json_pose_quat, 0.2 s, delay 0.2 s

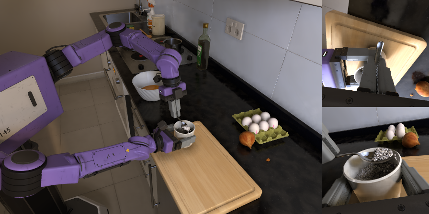R 596 299 73, 52 84 -17, 85 -53 0, 81. L 544 331 129, 19 -14 -97, 59 81 0, 7. Camera 787 -324 671, -34 73 -59, 91 41 -2
{"right": {"position": [0.596, 0.299, 0.073], "rotation": [0.312, -0.669, -0.373, -0.562], "gripper": 0.081}, "left": {"position": [0.544, 0.331, 0.129], "rotation": [0.112, 0.309, 0.944, -0.036], "gripper": 0.007}}

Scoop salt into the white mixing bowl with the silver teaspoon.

{"right": {"position": [0.597, 0.299, 0.073], "rotation": [0.312, -0.670, -0.372, -0.562], "gripper": 0.072}, "left": {"position": [0.539, 0.335, 0.130], "rotation": [0.179, 0.305, 0.934, -0.060], "gripper": 0.004}}
